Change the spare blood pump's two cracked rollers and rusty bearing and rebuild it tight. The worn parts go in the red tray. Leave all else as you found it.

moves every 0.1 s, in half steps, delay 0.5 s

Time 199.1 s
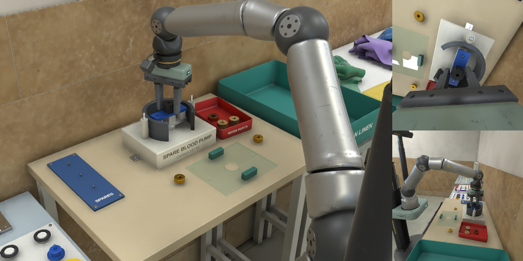C531 R485645525500600500410500543036e551571465

R500500500500596500500
R500500500500602500500
R500500500500602500500
R500500500500602500500
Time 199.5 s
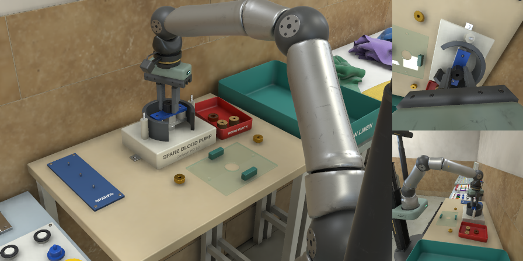C531 R485645526500600500412500547027e550570465

R500500500500602500500
R500500500500602500500
R500500500500602500500e484494489
R500500500500602498500
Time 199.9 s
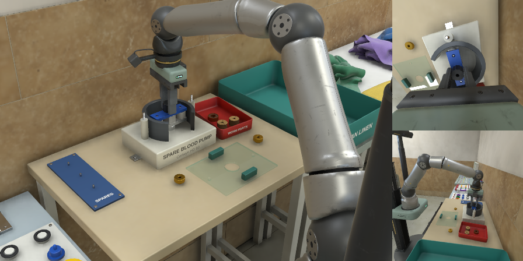C531 R485645525500600500457500590027e547568462

R500500500500604498500
R500500500500602500500
R500500500500602500500
R500500500500602498500
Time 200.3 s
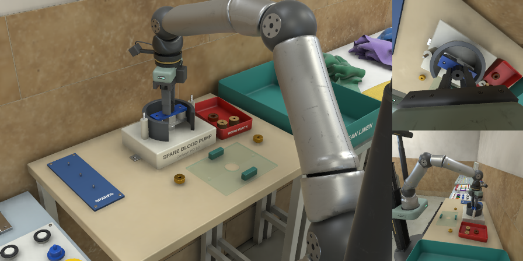C531 R485645525500600500542500591027e542566458

R500500500500602498500
R500500500498602500500e485500493
R500500500498602500500
R500500500498602500500
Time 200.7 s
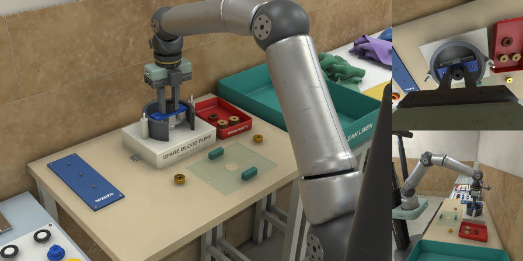C531 R485645525500600500594500535027e537564455

R500500500498604500500
R500500500498602500500
R500500500498602500500
R500502500498602500500
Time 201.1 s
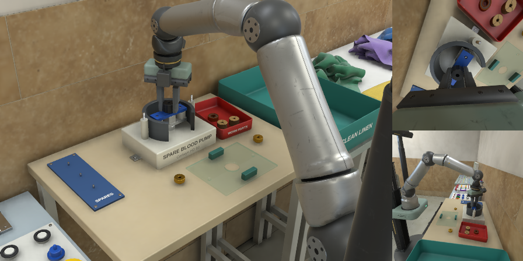C531 R485645525500600500591500458027e533564452

R500502500498602500500
R500502500498600500500e487502493
R500500500498568500500
R500500500498526500500
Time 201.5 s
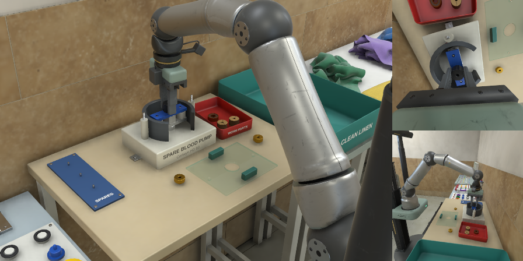C531 R485645525500600500534500406027e529564449

hold
hold
R500500500500500500511
hold
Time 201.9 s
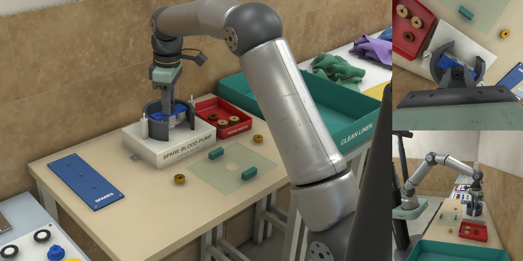C531 R485645526500600500468500405027e526564448

hold
hold
R500500500498482500500
R500500500498442500500
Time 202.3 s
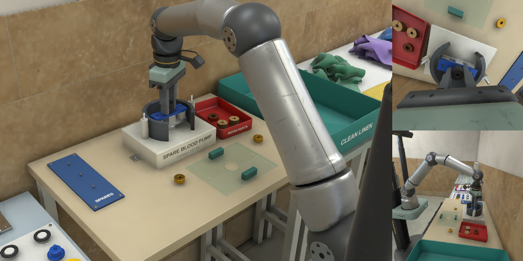C531 R485645526500600500457500410029e525564447

R500500500500412500500
R500500498500400502500
R500500498500398500500
R500500500500398500500
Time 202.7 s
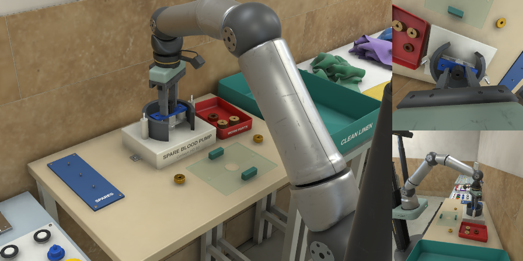C531 R485645526500600500459500409038e525564447

R500498500500398500500
R500498502500398500500
R500500500500398500500
R500500500498396500500e525504517
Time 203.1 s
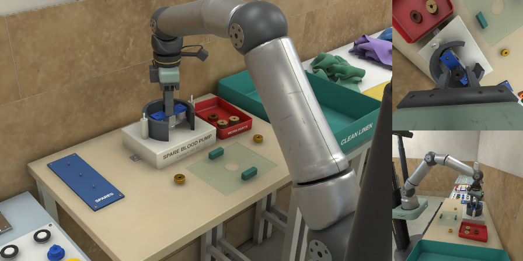C531 R485645525500600500533500405038e529564450

R500500500498398500500
R502500500500398500500
R500500498500398500500
R500498500500398500500
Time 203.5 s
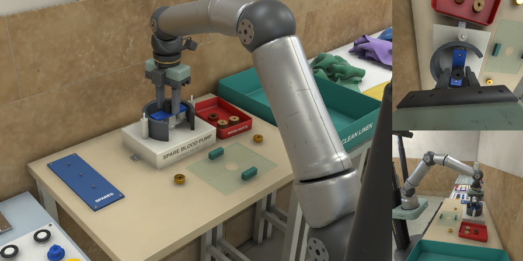C531 R485645525500600500590500457038e533564452

R500500502500398502500
R500500500498398500500
R500500500500398500500
R498500500500398500500
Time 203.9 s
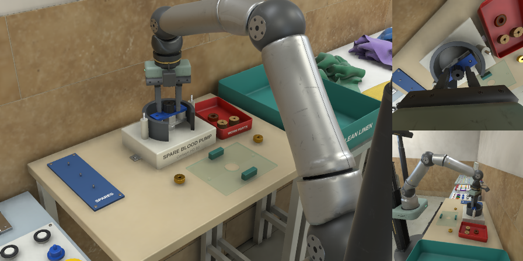C531 R485645525500600500594500533038e538564455

R502498500500398500500e523510517
R500500500500398500500
R502500500500398500500
R498500500500398500500
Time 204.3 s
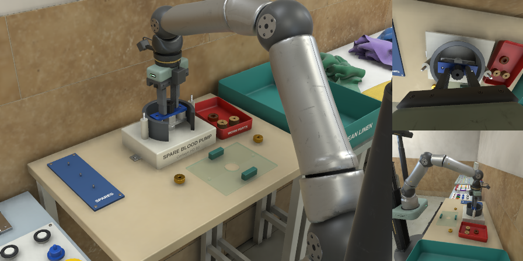C531 R485645525500600500552500586038e541565457

R500500500500398500500
R500498500500398500500
R500498500500416500500
R500500500500456500500
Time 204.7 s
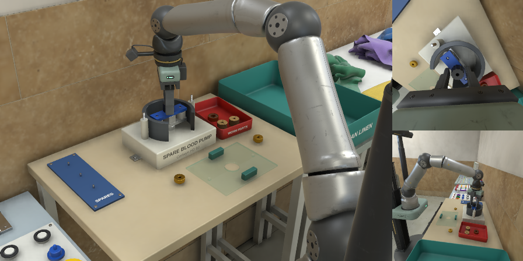C531 R485645525500600500467500594038e546568461

R500502500500486500500
hold
R500500500500502500462
hold
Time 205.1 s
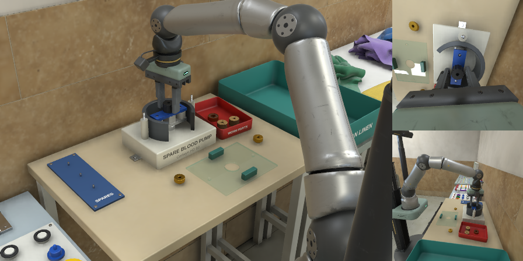C531 R485644525500600500412500548038e550570464

hold
hold
R500500500500516500500
R500500500500556500500e494496497
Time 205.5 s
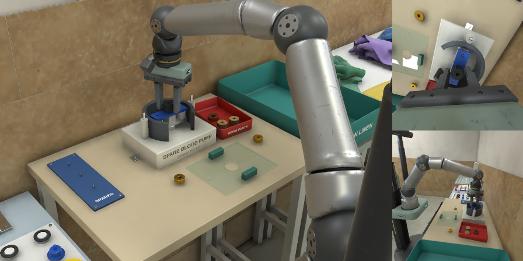C531 R485645526500600500410500543038e550570465

R500500500500590500500
R500500500500600500500
R500500500500602500500
R500500500500602500500
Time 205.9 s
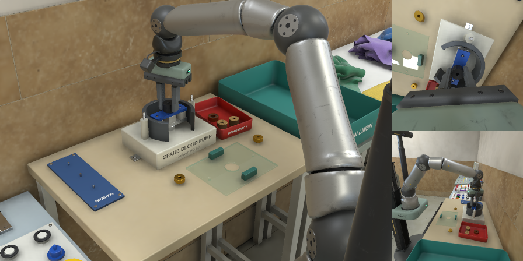C531 R485645526500600500412500547027e550570464

R500500500500602500500
R500500500500602500500
R500500500500602500500
R500500500500602500500
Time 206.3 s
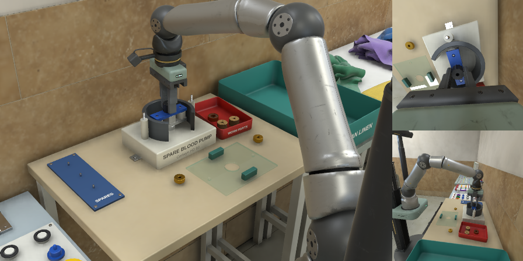C531 R485645525500600500466500594027e546568461

R500500500500602500500
R500500500500602500500e485498491
R500500500500602500500
R500500500500602500500
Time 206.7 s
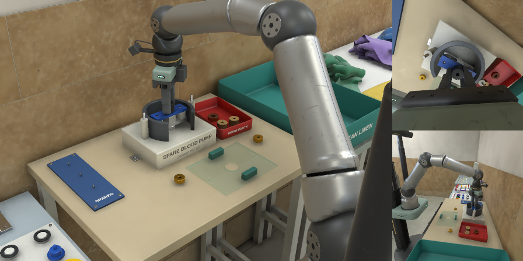C531 R485645525500600500542500591027e542566458

R500500500500602500500
R500500500500602500500
R500500500500602498500
R500500500500604498500
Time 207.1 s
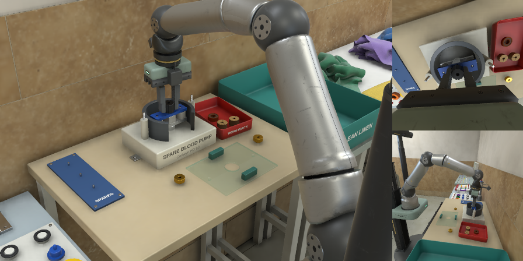C531 R485645525500600500594500535027e538565455

R500500500500602498500
R500500500500602498500
R500500500500602498500e485500493
R500502500500602498500
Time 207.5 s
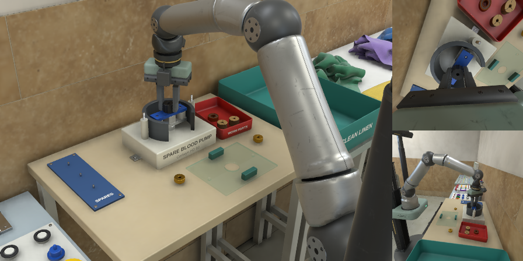C531 R485645525500600500591500458027e533564452

R500502500498602500500
R500502500498602500500
R500502500498586500500
R500500500498546500500
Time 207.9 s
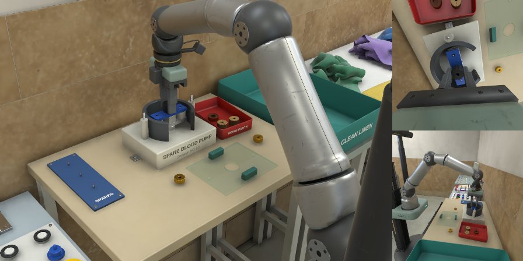C531 R485645525500600500534500406027e530564450

hold
hold
R500500500498500500511
hold
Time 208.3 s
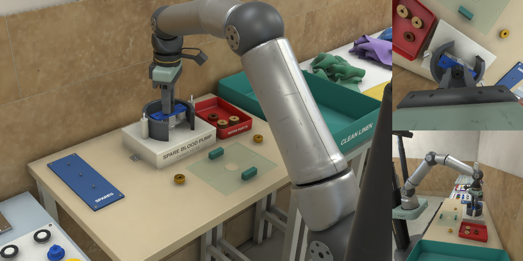C531 R485645526500600500463500407027e526564448

hold
hold
R500502500500498500500
R500502500500466500500
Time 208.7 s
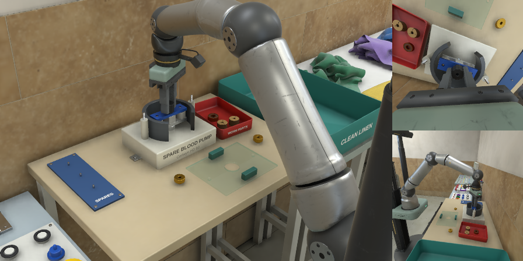C531 R485645526500600500457500410027e525564447

R500500498500424500500
R500498500500402500500
R500498500500398500500
R500500500500396500500
R500500500500398500500
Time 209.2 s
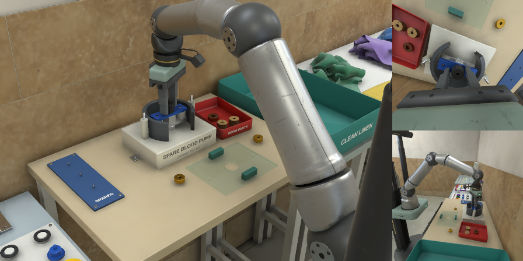C531 R485645526500600500458500409038e525564448

R500500500500398500500
R500500500500398500500e526502515
R500500500498398500500
R502500500498398500500
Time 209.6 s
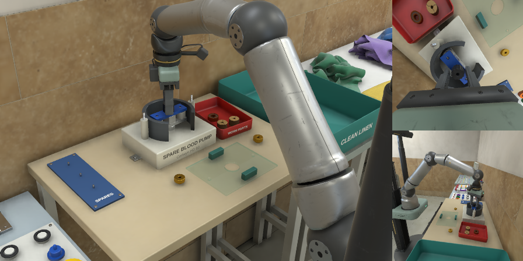C531 R485645525500600500533500406038e529564450

R500500500500398502500
R500500500500398502500
R500500500500398500500
R500500500500398500500
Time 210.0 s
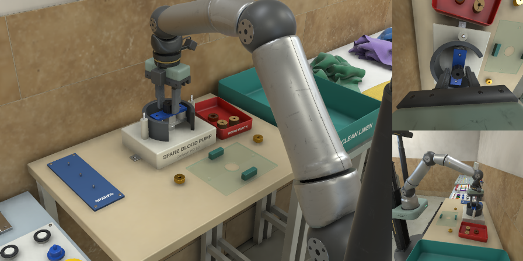C531 R485645525500600500590500456038e534564453

R500500500500398500500
R500500500500398500500
R500500500500398500500
R500500500500398500500e523508519
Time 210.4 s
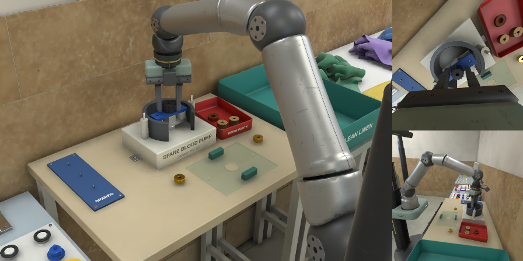C531 R485645526500600500594500533038e538565455

R500500500500398500500
R500500500500398500500
R498500500500398500500
R500500500500398500500
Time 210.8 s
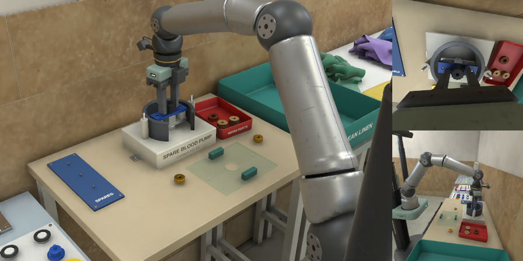C531 R485645525500600500543500590038e542566458

R502500500500398500500
R500500500500400500500
R500500500500434500500
R500500500500476500500
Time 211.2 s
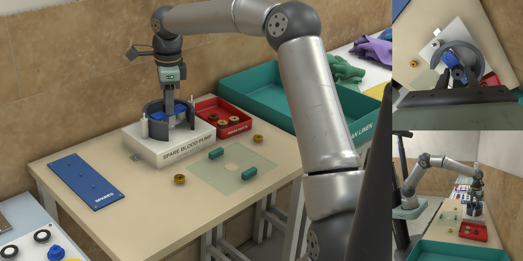C531 R485645525500600500467500594038e547568462

R500500500500496500500
R500500500500500500462
hold
hold
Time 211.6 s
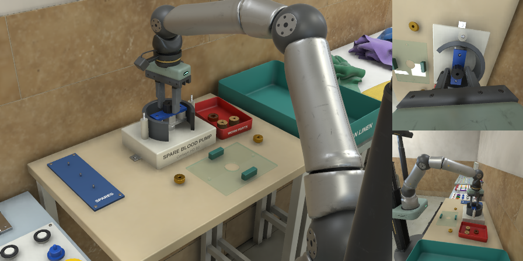C531 R485645525500600500415500552038e549570464

hold
R500500500500504500500
R500500500500536500500e498500500
R500500500500578500500
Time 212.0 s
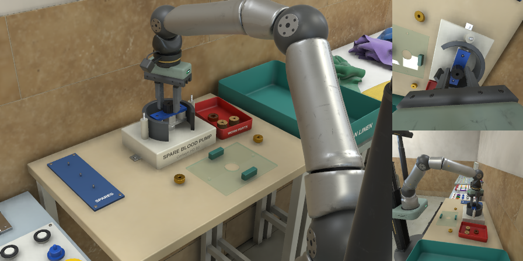C531 R485645525500600500410500543027e550570465

R500500500500600500500
R500500500500604500500
R500500500500604500500
R500500500500604500500
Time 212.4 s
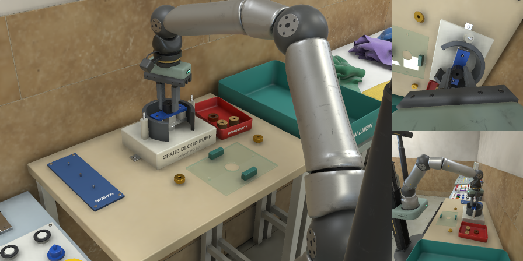C531 R485645525500600500412500547027e550570464

R500500500500604500500
R500500500500604500500
R500500500500604500500
R500500500500606500500e484496489
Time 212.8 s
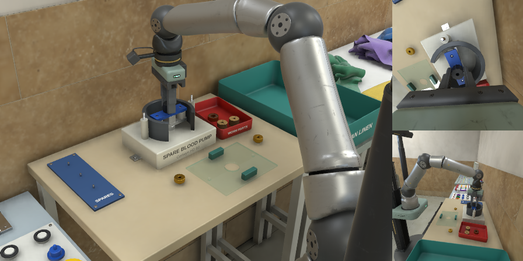C531 R485645525500600500477500597027e546567461

R500500500500606500500
R500500500500604500500
R500500500500604500500
R500500500500604500500
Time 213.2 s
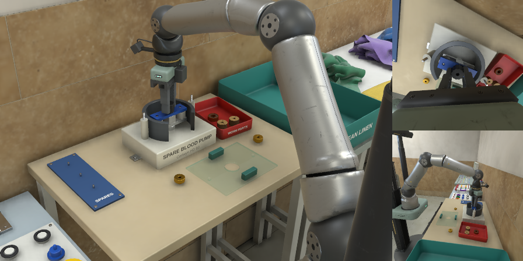C531 R485645525500600500554500584027e541565457

R500500500500604500500
R500500500500606498500
R500500500500606498500
R500500500500604500500e485500493
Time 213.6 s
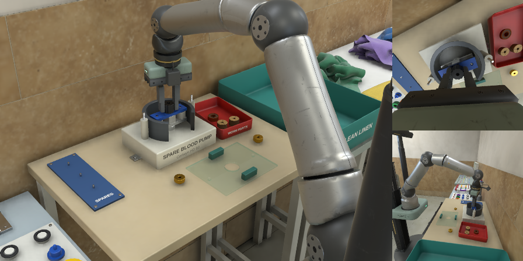C531 R485645525500600500596500529027e538565455

R500502500500604500500
R500502500498604500500
R500502500498596500500
R500500500498588500500
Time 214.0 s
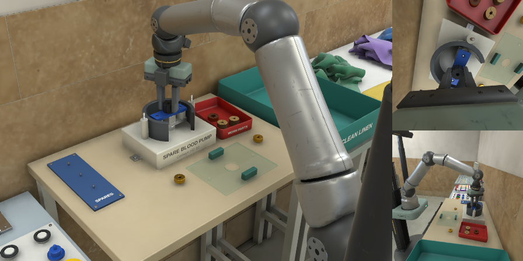C531 R485645525500600500582500443027e532564451

R500500500498576500500
R500500500498566500500
R500500500500552500500
R500500500500542500500
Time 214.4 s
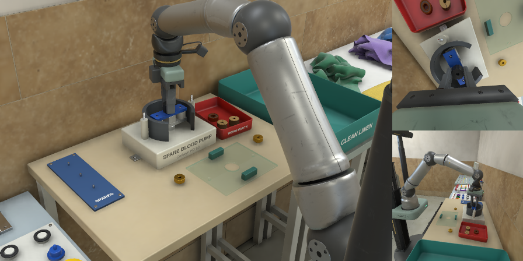C531 R485645525500600500519500402027e529564449

R500500500500528500500
hold
hold
R500500500500506500510
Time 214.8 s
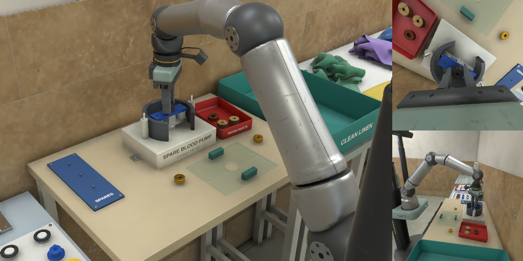C531 R485645525500600500472500404027e526564448

hold
hold
hold
hold
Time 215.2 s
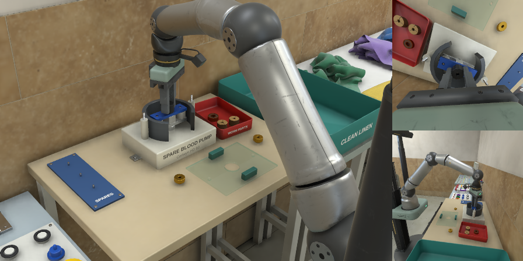C531 R485645526500600500463500407027e525564447

R500482500
R502460498
R509454494500496500500
R519460485500488500505
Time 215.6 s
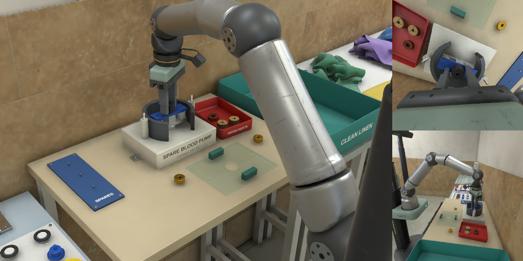C531 R485645526500600500461500408037e525564447

R538474471500476500500
R560484454500464500500
R574494443498456500500
R582498434498452500500
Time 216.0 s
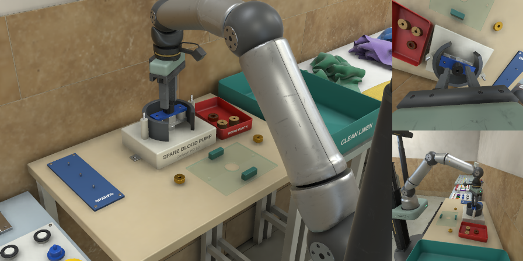C531 R486638525500600500462500408037e526562446

R586502433500452500500
R586504433500450500500
R584514434498450500500
R584524434498450498500
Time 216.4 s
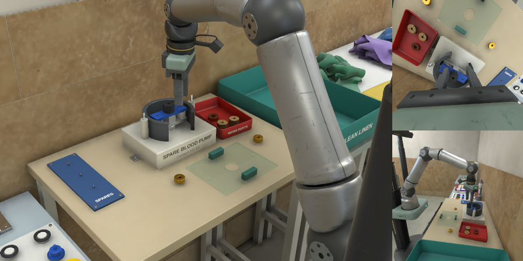C531 R498634516500600500487500401042e536553436

R579538440500450498500
R572552444500452500500
R555562457498456500500
R536566472498462500500
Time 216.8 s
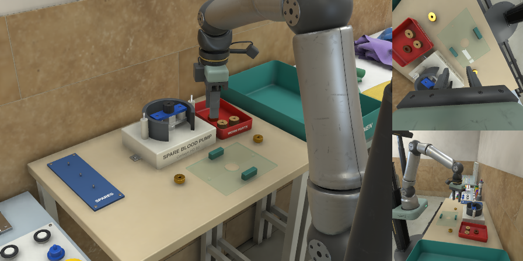C531 R515635503499600500520500402042e546546426

R519558487500476500500
R507540495500490500500
R500522498
R500510500
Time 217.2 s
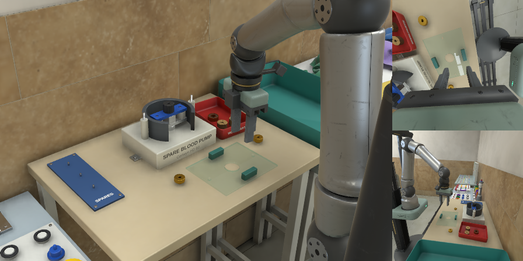C531 R532647489500600500558500418042e555542414

R500502500
hold
R500500500
hold
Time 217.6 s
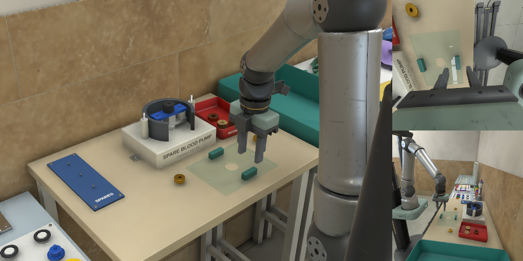C531 R535656487500600500567500425042e554543417

R500502500500500500494
R500512500500498500500
R502528500
R504540503
R502544502
R500540500
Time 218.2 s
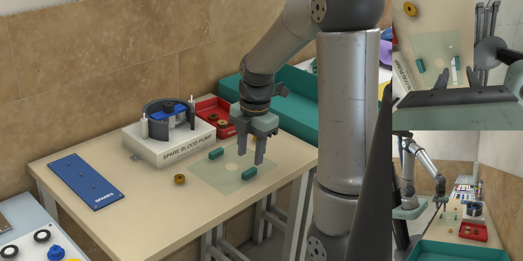C531 R535657487500600500567500425036e554543418

R500530498
R500518500
hold
hold
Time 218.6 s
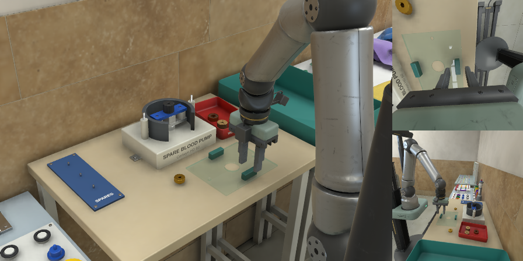C531 R535665487500600500567500426036e552544423

R500500500500498500464
hold
hold
hold
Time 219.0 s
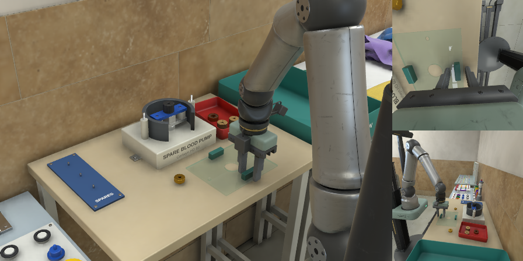C531 R535669487500600500567500426036e551546426

hold
hold
hold
hold
